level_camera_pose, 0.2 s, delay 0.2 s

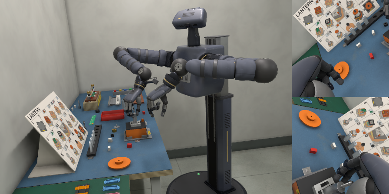R -97 435 1284, -1 100 0, -75 0 -67, 20, tips 14 30 124, 24 65 125, 6 64 124, -10 43 56, -22 42 51. L 18 363 1052, -1 100 0, 100 1 0, 15, tips 15 -26 125, 15 -68 125, 6 -43 74, -10 -40 66, -21 -39 60. Base. Camera 555, -2 26 97, 100 9 0
R476609571499600500425500433020t500500500i500500500m500500500r500500500l500500500 L504591513499600500600501500015t500500500i500500500m500500500r500500500l500500500 B500500500

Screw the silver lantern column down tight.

R476609571499600501484501401026t501496501i500503500m500504501r500498506l501497504 L504591513499600500600501500014i500501500r500500499
